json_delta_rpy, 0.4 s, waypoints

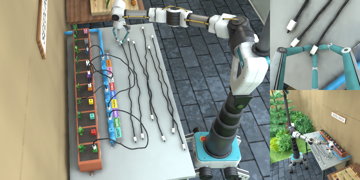R 662 -586 812, 0 0 -100, 94 33 0, 21, tips 0 -16 200, 15 9 199, -15 8 199. Base. Camera 568 1016 2294, 0 -62 -78, -100 0 0

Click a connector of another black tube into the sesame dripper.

{"arm": {"position": {"x": 0.0, "y": 0.0, "z": -1.0}, "rotation": {"roll": 0.0, "pitch": 0.0, "yaw": -0.1}, "grip": 0.00, "thumb": {"thumb_x": 0.0, "thumb_y": 19.5, "thumb_z": -7.8}, "index": {"index_x": -23.0, "index_y": -13.3, "index_z": -9.7}, "middle": {"middle_x": 23.8, "middle_y": -13.1, "middle_z": -9.7}}, "base": {"forward": 0.0, "left": -0.1, "turn_left": 0.0}}
